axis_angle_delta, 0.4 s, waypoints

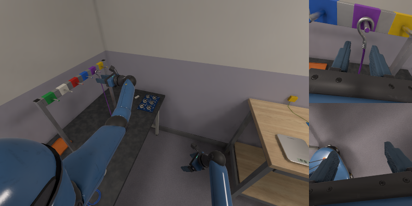R 530 -19 175, 17 48 -86, 94 -34 -1, 94. L 679 645 530, -3 99 -10, 100 3 -1, 40. Base. Head 22 40. Camera 109 33 958, 71 29 -64, 37 -93 0

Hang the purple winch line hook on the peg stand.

right position: 0.0 0.0 0.0
left position: 0.2 -7.1 -2.0; rotation: 0.59 0.21 0.78 0.2
base: 0.0 0.0 0.0
